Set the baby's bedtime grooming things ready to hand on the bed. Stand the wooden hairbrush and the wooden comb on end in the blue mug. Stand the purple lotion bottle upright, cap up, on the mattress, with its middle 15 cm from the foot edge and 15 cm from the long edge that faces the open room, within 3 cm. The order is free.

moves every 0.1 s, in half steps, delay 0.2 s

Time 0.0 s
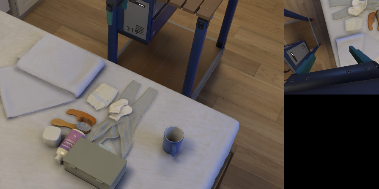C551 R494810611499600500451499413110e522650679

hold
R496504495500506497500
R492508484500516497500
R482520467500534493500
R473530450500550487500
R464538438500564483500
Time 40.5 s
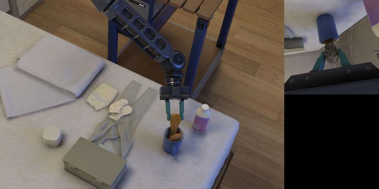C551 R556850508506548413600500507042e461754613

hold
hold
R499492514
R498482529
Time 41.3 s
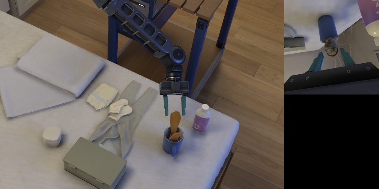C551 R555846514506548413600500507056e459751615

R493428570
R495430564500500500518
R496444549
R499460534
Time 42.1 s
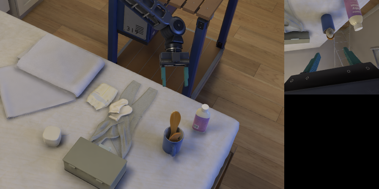C551 R554828533506548413600500507075e453733627

hold
hold
hold
hold
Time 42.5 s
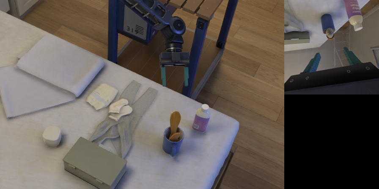C551 R554828533506548413600500507075e453733627

hold
hold
hold
hold
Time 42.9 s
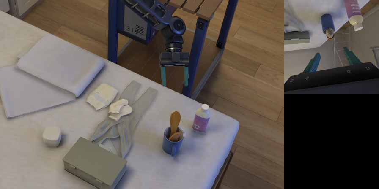C551 R554828533506548413600500507075e453733627

done
